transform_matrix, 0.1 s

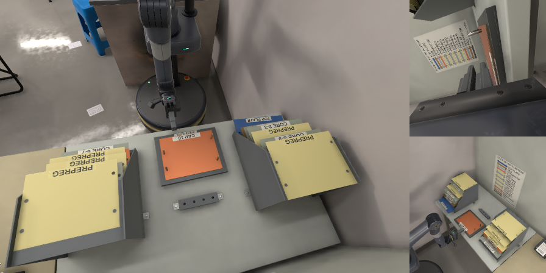R 620 -45 56, 100 1 -7, -7 0 -100, 12. Base. Camera 1041 -71 798, -42 17 -89, 22 97 8
matrix: 0.012 -0.067 0.998 0.620 -1.000 -0.004 0.012 -0.045 0.004 -0.998 -0.067 0.056; gripper: 0.012
base: 0.000 0.000 0.000

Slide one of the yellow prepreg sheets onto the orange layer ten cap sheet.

matrix: 0.013 -0.054 0.998 0.632 -1.000 -0.009 0.012 -0.095 0.008 -0.999 -0.054 0.074
